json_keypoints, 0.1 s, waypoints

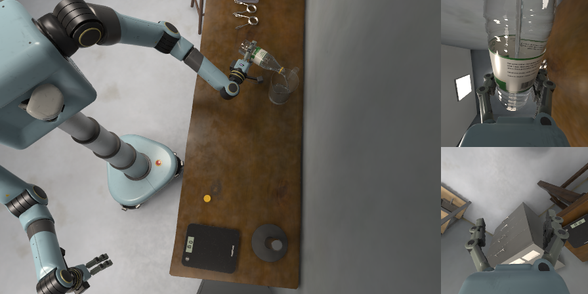R 515 -241 180, 0 0 -100, 0 100 0, 104. L 198 777 189, -40 92 0, -2 -1 -100, 55. Camera 687 206 1233, -22 16 -96, 64 77 -1
{"right": {"points": [515.2, -240.5, 299.8, 515.1, -302.6, 179.8, 515.1, -178.6, 179.7]}, "left": {"points": [245.6, 666.6, 189.6, 197.2, 776.3, 151.8, 198.6, 777.1, 226.8]}}

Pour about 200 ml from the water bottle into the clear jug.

{"right": {"points": [515.3, -241.1, 299.8, 515.3, -303.1, 179.9, 515.3, -179.2, 179.8]}, "left": {"points": [245.7, 666.4, 193.6, 197.0, 775.8, 159.7, 198.9, 777.1, 226.2]}}
